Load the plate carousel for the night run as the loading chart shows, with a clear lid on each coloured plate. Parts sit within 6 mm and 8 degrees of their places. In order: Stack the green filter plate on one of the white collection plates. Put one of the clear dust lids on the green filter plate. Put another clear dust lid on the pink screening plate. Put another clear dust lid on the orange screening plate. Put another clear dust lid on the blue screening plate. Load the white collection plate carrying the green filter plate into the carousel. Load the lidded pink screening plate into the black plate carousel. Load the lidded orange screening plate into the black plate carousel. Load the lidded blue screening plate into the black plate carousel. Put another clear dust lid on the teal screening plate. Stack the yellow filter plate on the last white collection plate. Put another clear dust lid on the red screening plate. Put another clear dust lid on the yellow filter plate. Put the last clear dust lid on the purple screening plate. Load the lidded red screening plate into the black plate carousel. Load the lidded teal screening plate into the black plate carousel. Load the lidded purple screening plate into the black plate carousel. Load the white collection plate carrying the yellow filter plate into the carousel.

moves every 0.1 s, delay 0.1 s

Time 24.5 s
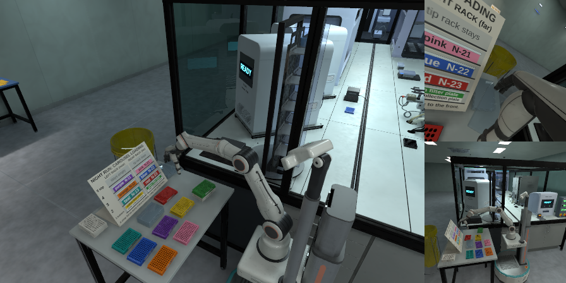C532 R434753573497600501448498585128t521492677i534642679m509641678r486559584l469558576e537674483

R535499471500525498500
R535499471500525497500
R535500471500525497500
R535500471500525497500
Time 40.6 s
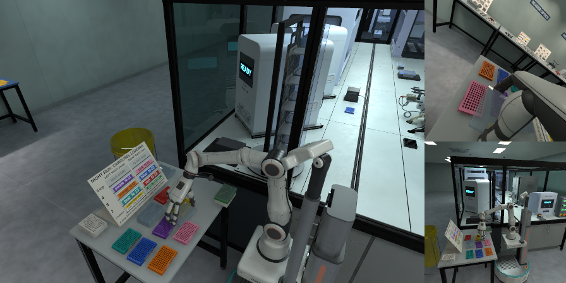C532 R457755470499600500444500417128t521494677i534644679m509643678r486559584l469558576e562662459

R503517471498488499500
R502519481498492500500
R502518489498496500500
R501512495
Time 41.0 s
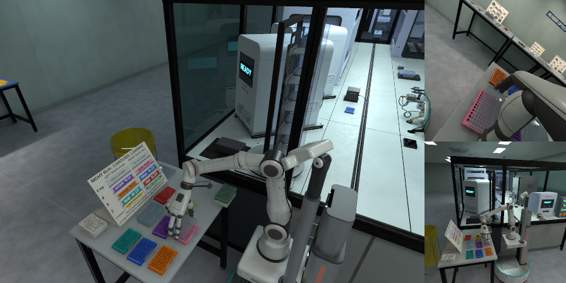C532 R458762463500600499453499412128t521494677i534644679m509643678r486559584l469558576e559662459

R501506499
R501502500t501504501i499499500
hold
hold
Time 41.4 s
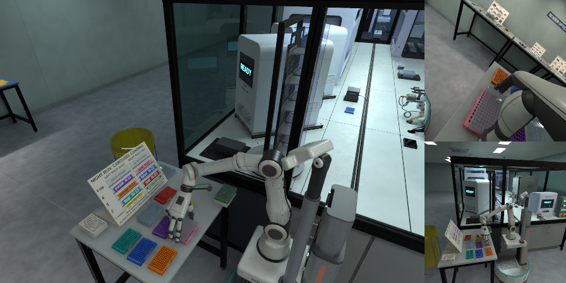C532 R458764462500600499453499412128t521493677i533643679m509643678r486559584l469558576e558662459

hold
hold
Rt501506501i501502499
hold
hold
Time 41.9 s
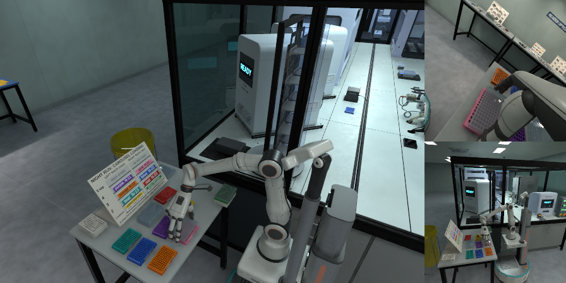C532 R458764462500600499453499412128t522493677i533642679m509642678r486559584l469558576e558662459

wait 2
R501499501
hold
R501500501t499505501
hold
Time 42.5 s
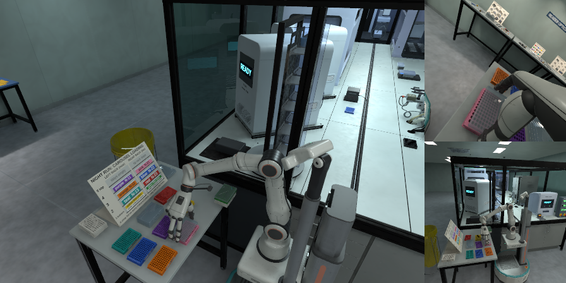C532 R458764463500600499453499412128t521493677i533642679m509642678r486559584l469558576e558662459

hold
hold
R502500501498500499500
R504501502496500498500
R505502503495500498500
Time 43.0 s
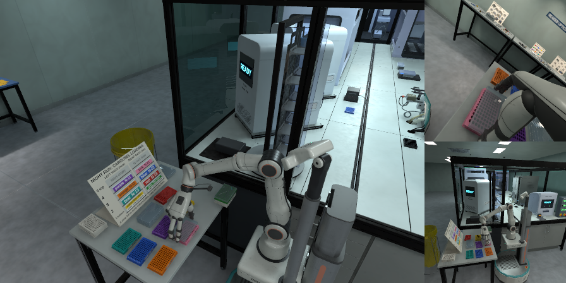C532 R458764463501600497453497412128t521493677i533642679m509642678r486559584l469558576e557662460

R505502502495500498500
R503504501
R501505500
R501503500
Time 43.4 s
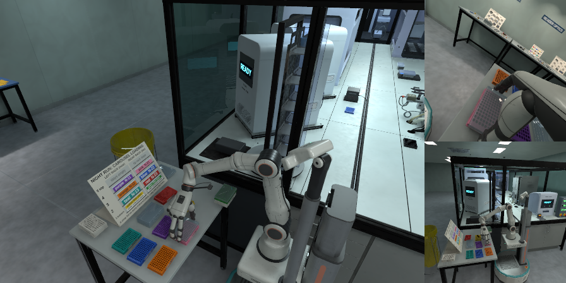C532 R459766463503600491452494412128t521493677i533642679m509642678r486559584l469558576e555663461

R502501499
R502500496
R502499494
R502499495501500500500t502506501
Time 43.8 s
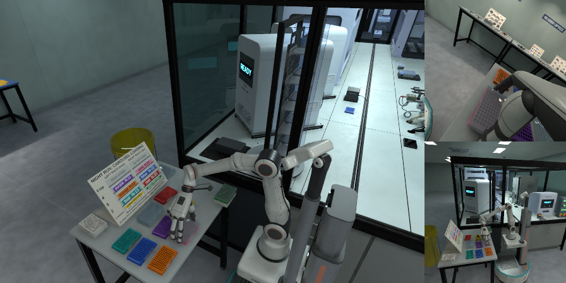C532 R460767462503600491452494412128t521493677i533642679m509642678r486559584l469558576e555663461

R502500498502500501500
R502502499503500502500
R502503500504500502500
R501503500504500502500
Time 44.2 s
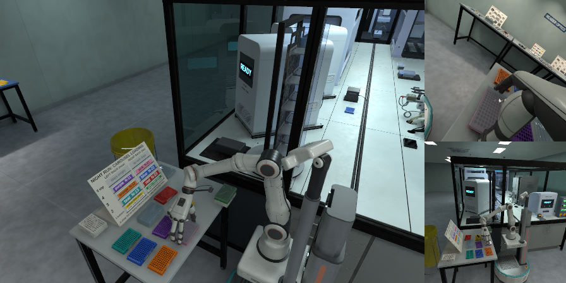C532 R460767461502600495453496412128t522493677i534642679m509642678r486559584l469558576e557662459

R501502499503499502500t500505501
hold
R501500500
R501500501
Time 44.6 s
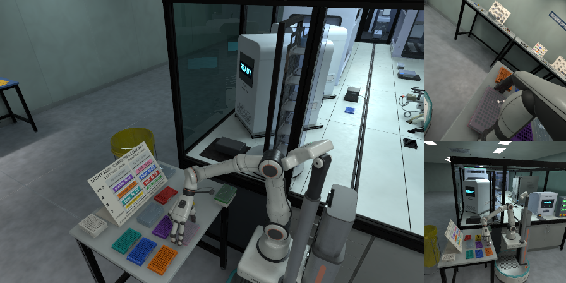C532 R460768461500600499453499412128t522493677i533642679m509642678r486559584l469558576e558662459

hold
R502500501
R509500506
R516500512500501500500
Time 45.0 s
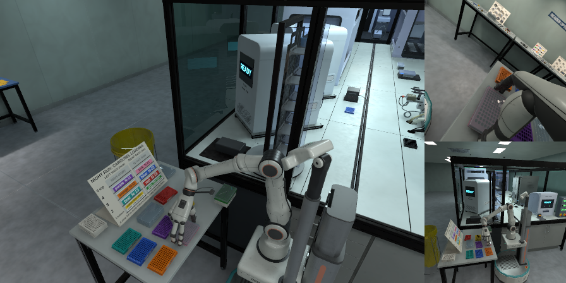C532 R461769461500600498453498412128t522493677i534642679m509642678r486559584l469558576e559662459

R524499517
R529499521
R531499523501501499500
R530500523501501499500
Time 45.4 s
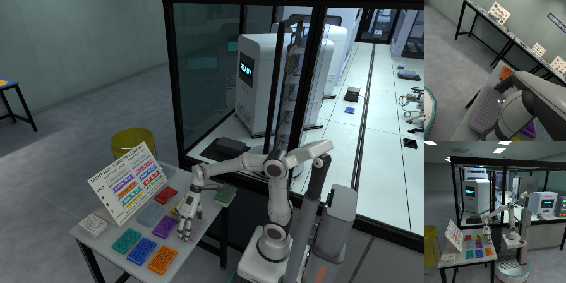C532 R471768470499600498452498412128t522493677i534642679m509642678r486559584l469558576e566661457

R530500522500501499500
R530500522
R527499520
R524500518501501498500
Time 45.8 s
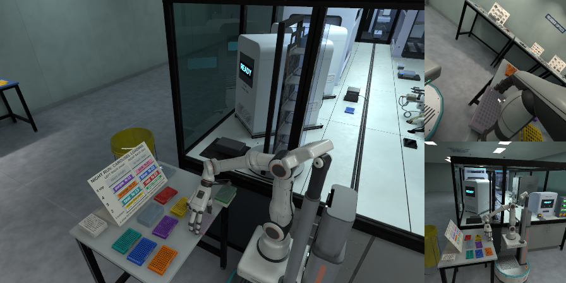C532 R484769479498600498451497413128t522493677i534642679m509642678r486559584l469558576e571661455

R519500515
R515500511
R510499508
R507499505
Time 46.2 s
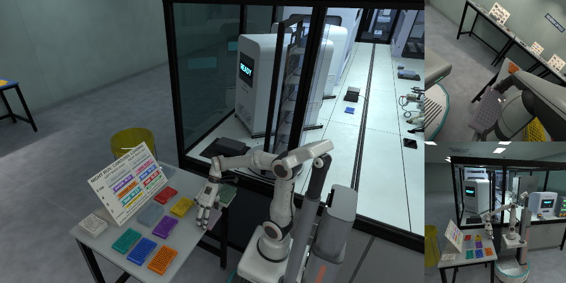C532 R492769485499600498450498413128t522493677i534642679m509642678r486559584l469558576e572661454

R504500503
hold
hold
hold
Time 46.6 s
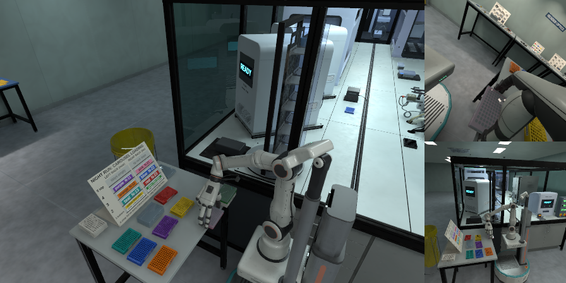C532 R493769486500600499450499413128t522493677i534642679m509642678r486559584l469558576e572661454

hold
Rt499504501i500503499
Rt500501500i500501500
R501499500t500499500m500501500
Ri500501500m500502500
Rt500498500i500501500m500503500
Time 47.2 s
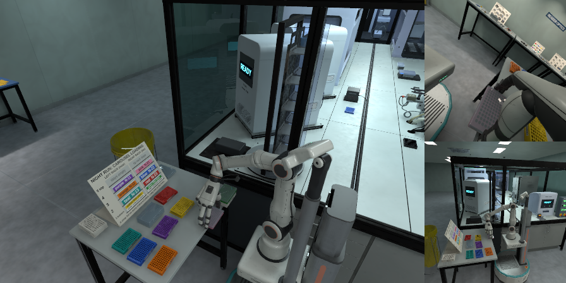C532 R493768486500600499450499413130t521492677i534643679m509643678r486559584l469558576e572661454

Rt500498500
hold
Rt500497500i500503499m500501500r500500503l500499502
Rl500500504
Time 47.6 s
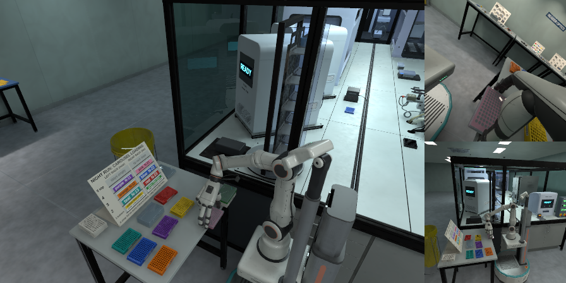C532 R493768486500600499450499413134t521489677i534644679m509645678r486559584l469558576e572661454

R500499500i500501500l500500504
R500497500r500500503l500500502
R500490500l500500502
R501482500r500500503l501500502
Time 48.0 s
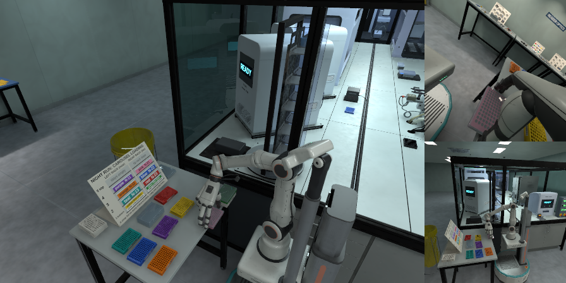C532 R493767486500600499450499413136t521487676i534644678m509646678r486559588l468557580e573661453

R501475501r500500503l501500502
R499471502500501500500t500499500i500503499m500501500r500500503
R494471510499505500500r500499502l501499501
R488474521499510500500r500499502
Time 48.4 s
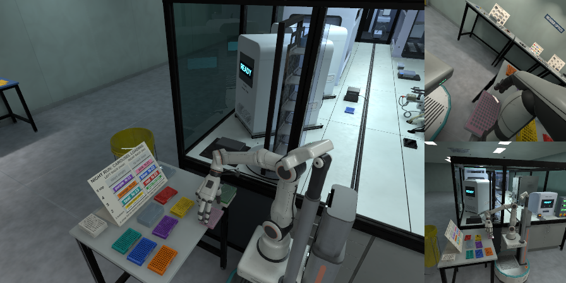C532 R493756487499600499449499414136t521487676i533644679m509646678r486559592l469557582e576661451

R481484536500517499500l501499501
R475495545500522499500r500499501l500499501
R472500549500524500500
R471501550501525501500
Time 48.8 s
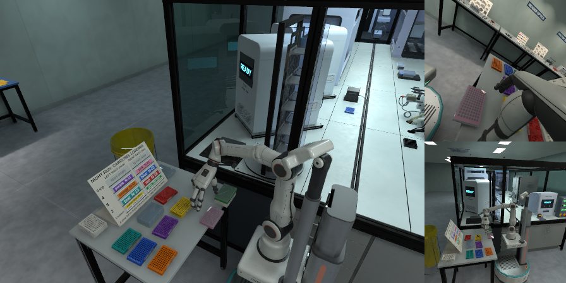C532 R482750506500600498424499435136t521486676i533645678m509647678r486557593l469556584e569661458

R472501551502525501500l501500501
R473502550502525501500
R474502551502526501500
R474501550503525502500
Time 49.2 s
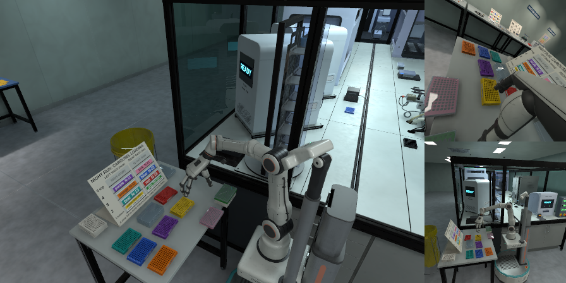C532 R471751525501600497407500463136t521486676i533645678m509647678r486557594l470556585e562663468

R473501550503525502500
R473501551503525501500
R471501550503524501500
R469501549503523501500
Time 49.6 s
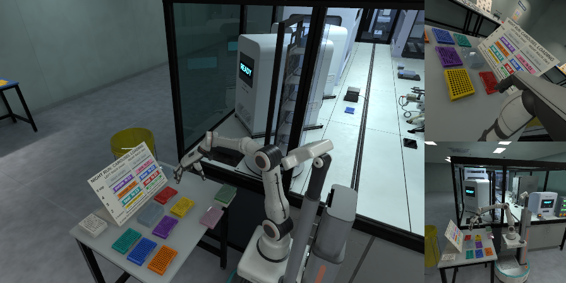C532 R457751550500600497400500505136t521486676i533645678m509647678r486557594l470556585e554666477

R466502548503522501500
R463501546503520502500
R459501543503517502500
R457501539503515501500
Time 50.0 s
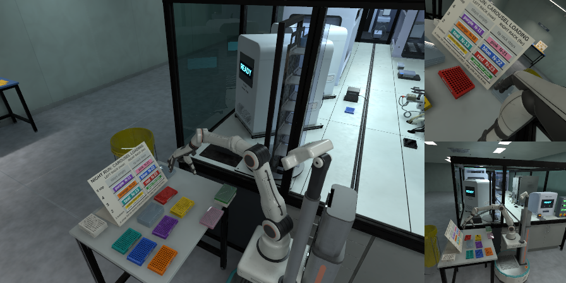C532 R442752568500600498405501531136t521486676i533645678m509647678r486557594l470556585e542675489

R456502533503512501500
R457502528503509502500
R462506522503507502500
R468510515502505501500
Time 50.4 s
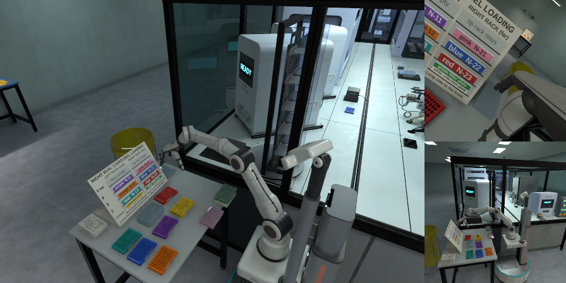C532 R424753582500600499412500547136t521486676i533645678m509647678r486557594l470556585e527689499

R475513510
R483514507502501501500
R491511503
R496508500
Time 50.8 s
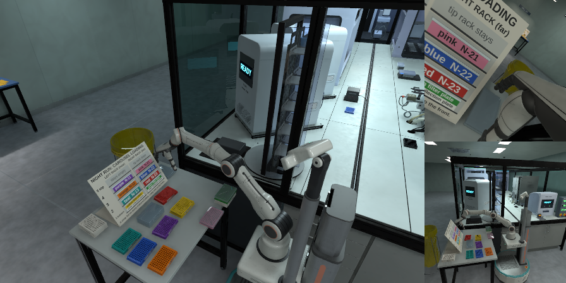C532 R414759586500600500413500550136t521486676i533645678m509647678r486557594l470556585e521699503

hold
R501501500
hold
hold
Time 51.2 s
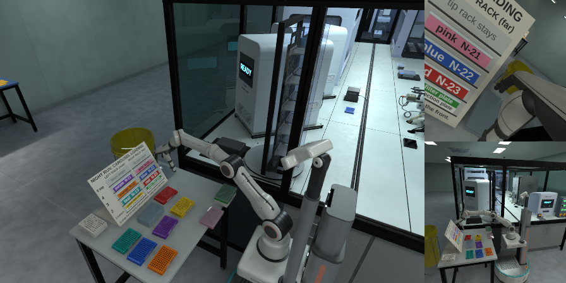C532 R414760586499600500413499550136t521486676i533645678m509647678r486557594l470556585e521698503

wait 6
R500499498
hold
R501498499
hold
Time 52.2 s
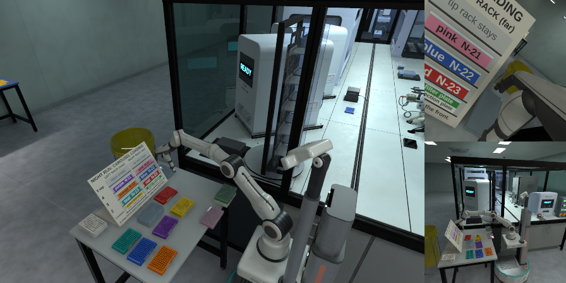C532 R413760586499600500413499550136t521486676i533645678m509647678r486557594l470556585e521698502

R501500500
R498506500
R496511501
R497513500
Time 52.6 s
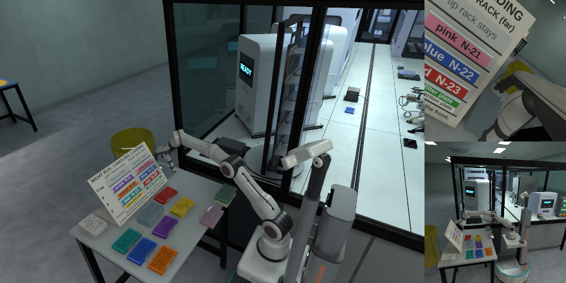C532 R413762586499600500413499550136t521486676i533645678m509647678r486557594l470556585e520700503

R499513500
R500509499
R501505499
hold
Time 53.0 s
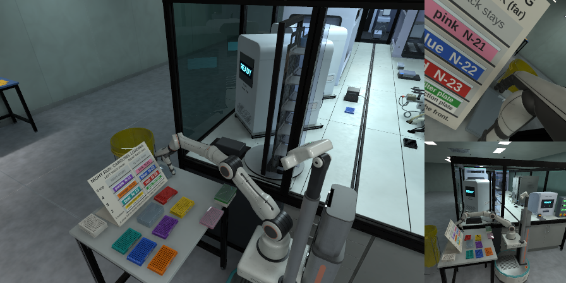C532 R412767586499600500413499550136t521486676i533645678m509647678r486557594l470556585e520700503

R501500500
hold
Rt500505501i500499500m500498500
Rt500507501i500494500m500492500
Rt500507501i500492500m500490500
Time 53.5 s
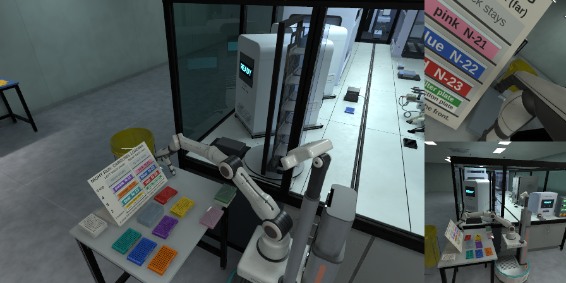C532 R412768586499600500413499550133t521489676i533642679m509646678r486557594l470556585e520700503

Rt500502501i500504499m500501500
Rt500505502i500505500m500504500r500501497l500500497
Rr500500496l501500496
Rt500505500i500498500m500499500r500500496
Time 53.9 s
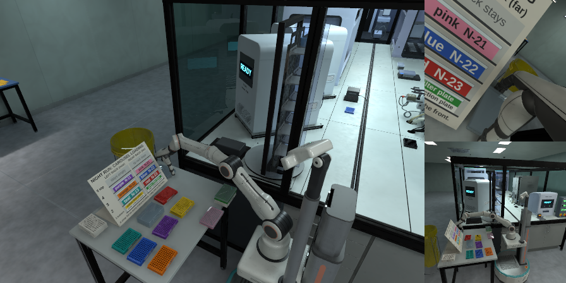C532 R412767586499600500413499550131t521492677i533645678m509644678r486558592l470556583e520700503

Rr500500496l501501496
Ri500498501m500497500r500500496
Rt500503500i500498501r500501496l500501497
Rt500504501i500497501m500497500r500501497l500501497
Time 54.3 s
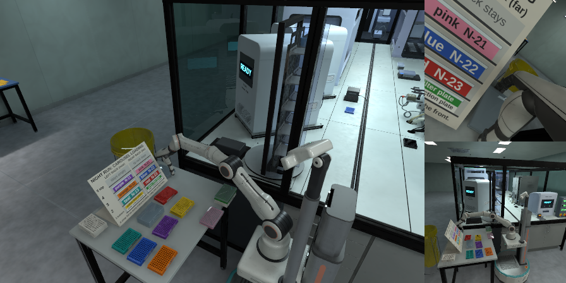C532 R412768586499600500413499550128t521494677i533644678m509643678r486557587l470557578e520700503

R501497499
R501488499r499502498
R504476499
R516466497
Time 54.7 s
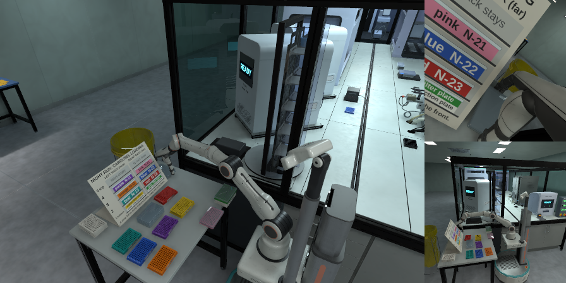C532 R412764586499600500413499550128t521494677i533643679m509643678r486559584l469558576e520699503

R529463494500498500500
R538474487500496500500
R542490481499495500500
R542498473499493500500
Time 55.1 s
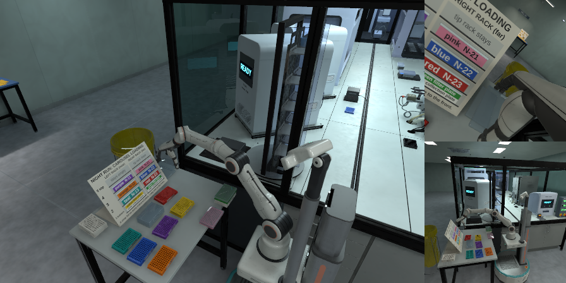C532 R427752581498600501411498546128t521494677i533643679m509643678r486559584l469558576e532684496

R540499461499489499500
R533499451499485499500
R524499443499483499500
R515499439498482499500
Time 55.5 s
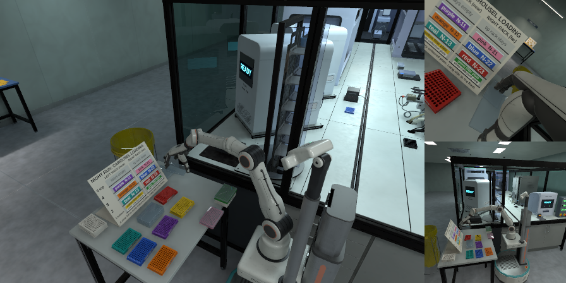C532 R441752565497600502405497530128t521494677i533643679m509643678r486559584l469558576e546670482

R508500437498481498500
R503500437498481498500
R499500437498481499500
R497499437498481499500
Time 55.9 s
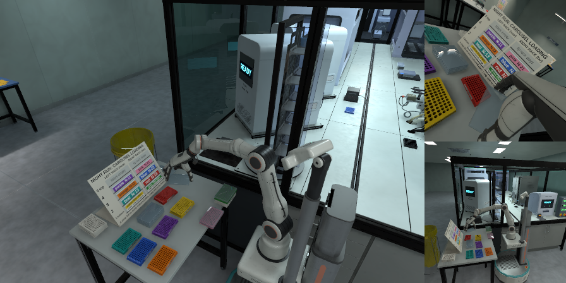C532 R444752538498600501400498503128t521494677i533643679m509643678r486559584l469558576e553665472

R496499437498482499500
R495499438498483500500
R494500438498482500500
R493500438498482499500
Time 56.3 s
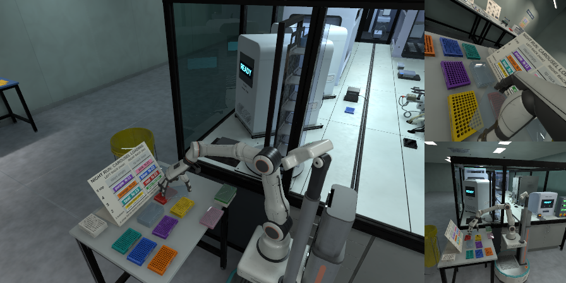C532 R442752511498600501403498476128t521494677i533643679m509643678r486559584l469558576e556663465

R492499439498483499500
R493499437498482500500
R493499437498482500500
R494499438498482500500
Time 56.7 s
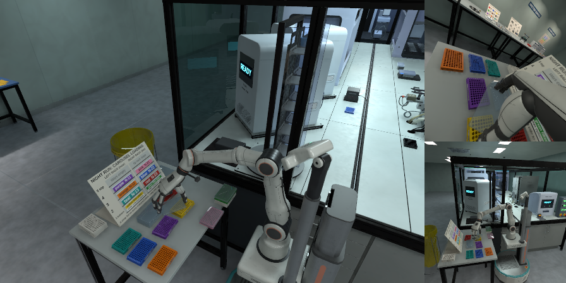C532 R439752484499600501413499451128t521494677i533643679m509643678r486559584l469558576e556663461

R494499438498482500500
R494500437498482500500
R494500438498482500500
R495500440499483500500
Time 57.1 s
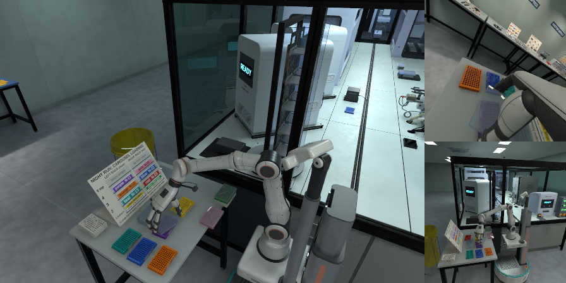C532 R437752456500600500429500429128t521494677i533643679m509643678r486559584l469558576e553663458

R496501443499484500500
R496505449498485501500
R496511459498488501500
R497517469498491500500
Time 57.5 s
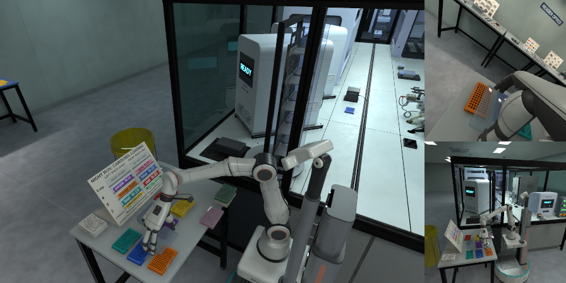C532 R435754433499600500448500415128t521494677i533643679m509643678r486559584l469558576e547665455

R499519480498494500500
R500518488
R500512494
R500507498
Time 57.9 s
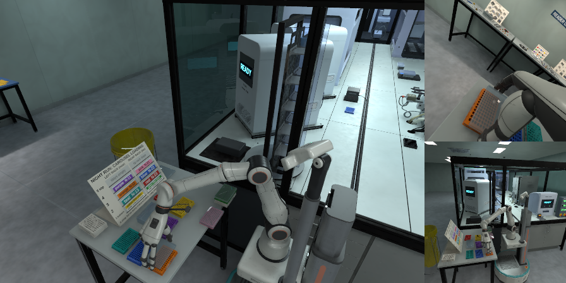C532 R434762425500600499454499411128t521494677i533643679m509643678r486559584l469558576e543666454

R501502500
hold
R501499501
hold
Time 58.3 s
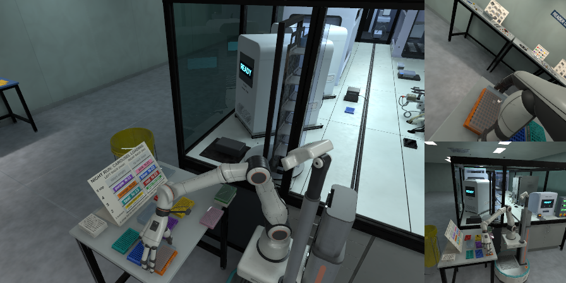C532 R434763425500600499454499411128t521494677i533643679m509643678r486559584l469558576e543666454

R501499500500499500500
hold
hold
R501499501
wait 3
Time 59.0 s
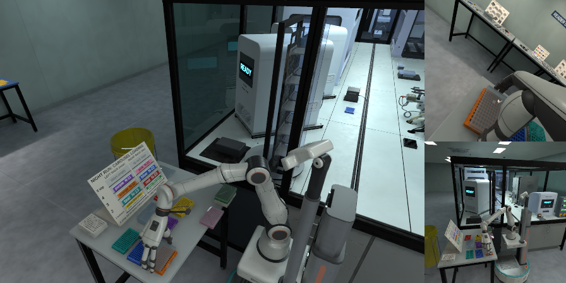C532 R434763425500600499455499411128t521494677i533643679m509643678r486559584l469558576e542666454

hold
hold
R502499501
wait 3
R502500501498500499500
R504501502496501498500
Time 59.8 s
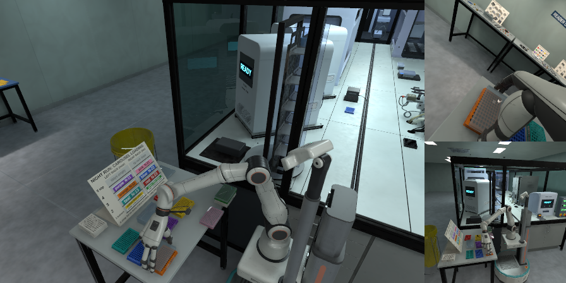C532 R434764425500600498455499411128t521494677i533643679m509643678r486559584l469558576e542666454

R504501503495501498500
R504501503495500498500
R503504502497500498500
R502506501
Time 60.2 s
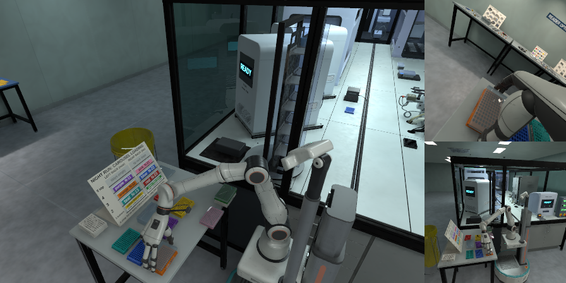C532 R436764426503600492454494411128t521494677i533643679m509643678r486559584l469558576e541667455

R502504500
R502500499
R502498496
R503498494
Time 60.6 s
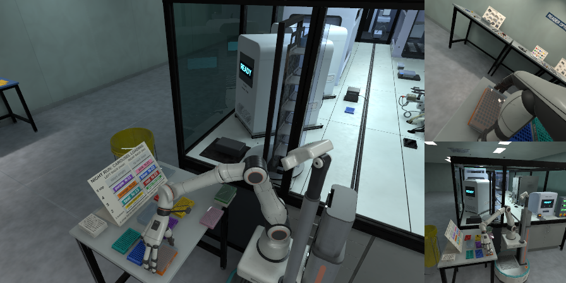C532 R436766425504600491454494412128t521494677i533643679m509643678r486559584l469558576e540667455

R503500496501500501500
R502500499502500501500
R501501500503500502500
R501503500504500503500
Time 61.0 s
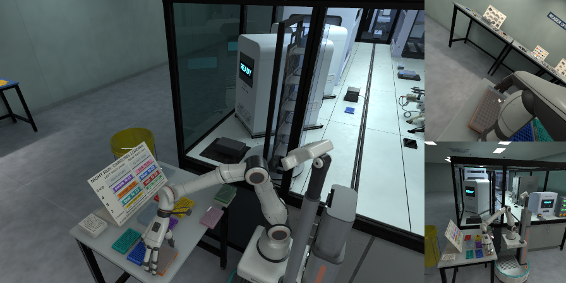C532 R437766423503600494454496411128t521494677i533643679m509643678r486559584l469558576e542666454

R502503499504500502500
R502502499503500502500
R502501500
hold
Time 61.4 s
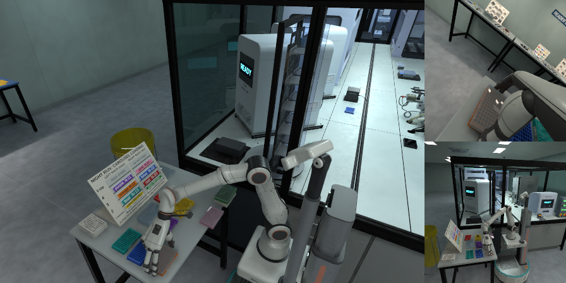C532 R437768423500600499454499411128t521494677i533643679m509643678r486559584l469558576e543666453

hold
R508499505
R515499511
R522499515
